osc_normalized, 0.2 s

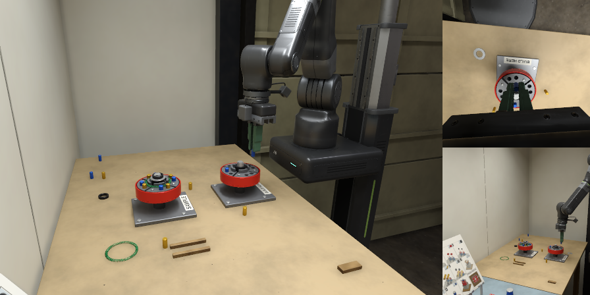R 353 145 137, 0 0 -100, -19 98 0, 8. Base. Camera 691 882 395, -30 -90 -31, -95 31 1

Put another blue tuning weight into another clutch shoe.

[-0.004, 0.000, -0.096, 0.000, 0.000, 0.000, 1.00, 0.000, 0.000, 0.000]
